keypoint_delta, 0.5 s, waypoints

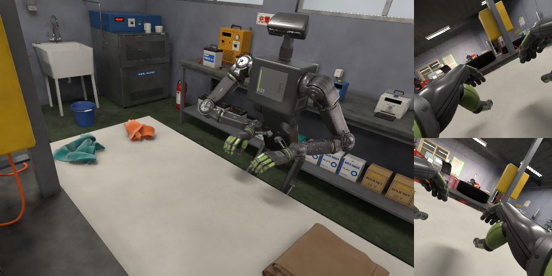R 182 641 1039, -34 72 -60, -58 -67 -47, 50, tips 15 14 124, 21 79 125, 4 79 125, -13 80 122, -27 82 110. L 266 642 929, -66 72 -23, 57 68 47, 50, tips 15 -14 124, 21 -79 125, 4 -80 125, -13 -80 122, -28 -83 110. Base. Camera 1549, 4 47 88, 100 -8 0

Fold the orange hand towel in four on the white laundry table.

R500500500503503502498497498t500501500i500500500m500500500r500500500l500500500 L501499500502504502497498498t500500500i500500500m500500500r500500500l500500500 B507344497
